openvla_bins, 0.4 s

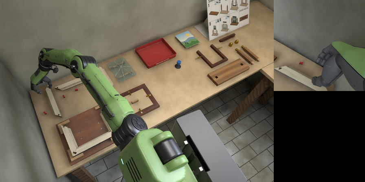R -515 -11 1135, 3 59 80, -87 41 -27, 42, tips 15 19 124, 24 75 126, 7 75 125, -10 40 66. Base. Camera 1922, 1 -54 -84

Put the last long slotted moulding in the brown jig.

128 145 155 128 128 128 112 128 128 128 128 128 128 128 128 128 128 128 128 128 128 128
